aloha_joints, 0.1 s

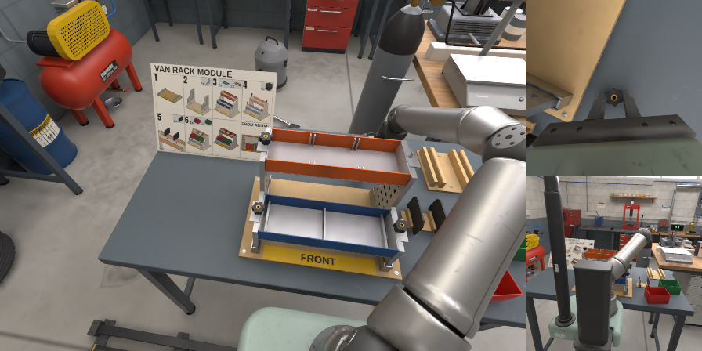R joints 38 58 40 82 -22 63 62, 596 -82 7, -16 28 -95, 87 50 0, 30. Torso joints 588. Base. Camera 8 161 681, 62 9 -78, 14 -99 0
[0.663, 1.021, 0.701, 1.426, -0.380, 1.093, 1.089, 0.27, 0.588, 0.000, 0.000, 0.000]

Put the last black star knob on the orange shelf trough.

[0.667, 1.008, 0.704, 1.432, -0.374, 1.099, 1.089, 0.00, 0.588, 0.000, 0.000, 0.000]
